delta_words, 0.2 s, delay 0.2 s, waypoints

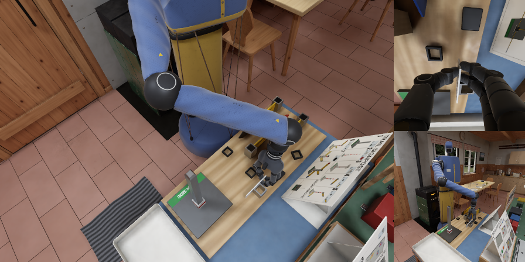R 197 1067 394, -11 98 -18, 68 -5 -74, 0, tips 0 -11 176, 15 9 177, -15 10 178. Base. Camera 1922, -8 85 52, 100 10 0

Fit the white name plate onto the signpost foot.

R left 29 up 83 near 15 tipaway 0t500526486i500480490m500479489 B500500500
